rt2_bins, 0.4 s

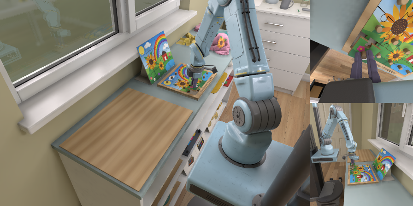R 374 -302 864, 0 0 -100, 72 -69 0, 11. Base. Camera 72 604 1504, 40 -67 -63, -86 -51 0

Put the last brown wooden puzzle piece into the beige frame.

0 127 128 115 127 127 130 233 128 128 128
